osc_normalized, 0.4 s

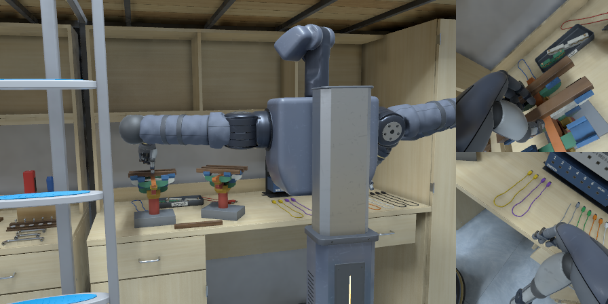R 383 -326 157, -18 20 -96, 96 26 -12, 96, tips 15 -12 123, 21 106 124, 4 106 125, -13 107 122, -28 104 102. L 593 511 229, -1 0 -100, -100 -5 1, 16, tips 15 -26 125, 15 -69 126, 7 -44 71, -10 -41 64, -22 -39 59. Base. Camera -998 427 478, 98 -15 -11, -15 -99 -2

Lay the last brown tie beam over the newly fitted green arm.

[0.000, 0.000, 0.000, 0.000, 0.000, 0.000, -1.00, 0.000, 0.000, 0.000, 0.000, 0.000, 0.000, 0.000, 0.000, 0.000, 0.000, 0.000, 0.000, 0.000, 0.000, 0.000, -0.059, -0.113, 0.173, -0.001, -0.001, -0.015, 0.66, 0.000, 0.000, 0.000, 0.000, 0.000, 0.000, 0.000, 0.000, 0.014, 0.000, 0.006, 0.005, 0.000, 0.000, 0.000, 0.000, 0.000, 0.000]
